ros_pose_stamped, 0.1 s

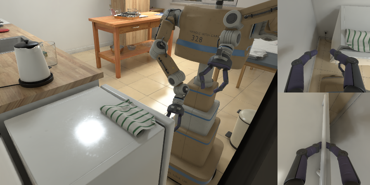R 484 3 731, 66 14 -74, -20 98 0, 0, tips 0 -7 145, 0 5 146. L 500 152 1052, 70 0 -71, 0 -100 0, 34, tips 0 26 146, 0 -25 147. Base. Camera 1203 293 1409, -71 -49 -51, -58 81 2
right_pose: {position: {x: 0.4841, y: 0.0033, z: 0.7310}, orientation: {x: -0.096, y: 0.927, z: 0.036, w: 0.362}}
right_gripper: {position: 0.0000}
right_thumb: {thumb_x: 0.0000, thumb_y: -0.0074, thumb_z: 0.1446}
right_index: {index_x: 0.0000, index_y: 0.0050, index_z: 0.1460}
left_pose: {position: {x: 0.4996, y: 0.1515, z: 1.0518}, orientation: {x: 0.925, y: -0.002, z: 0.381, w: 0.000}}
left_gripper: {position: 0.0341}
left_thumb: {thumb_x: 0.0000, thumb_y: 0.0255, thumb_z: 0.1460}
left_index: {index_x: 0.0000, index_y: -0.0252, index_z: 0.1467}
base: {forward: 0.0000, left: 0.0000, turn_left: 0.000}

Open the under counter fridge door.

right_pose: {position: {x: 0.4677, y: 0.0034, z: 0.7324}, orientation: {x: -0.098, y: 0.928, z: 0.037, w: 0.358}}
right_thumb: {thumb_x: 0.0000, thumb_y: 0.0177, thumb_z: 0.1285}
right_index: {index_x: 0.0000, index_y: -0.0321, index_z: 0.1174}
left_pose: {position: {x: 0.4965, y: 0.1508, z: 1.0531}, orientation: {x: 0.924, y: -0.002, z: 0.382, w: 0.000}}
left_gripper: {position: 0.0342}
left_index: {index_x: 0.0000, index_y: -0.0260, index_z: 0.1467}
base: {forward: -0.0006, left: -0.0001, turn_left: 0.000}
